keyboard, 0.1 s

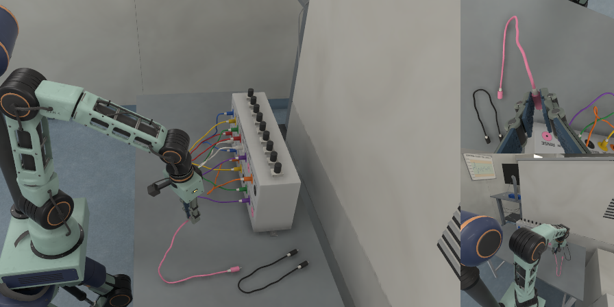R -61 927 832, 14 98 12, -66 0 75, 13. Base. Camera 1972, 3 64 77, 100 -5 0

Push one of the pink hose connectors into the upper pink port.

> a1 r11 w21 e3 x6
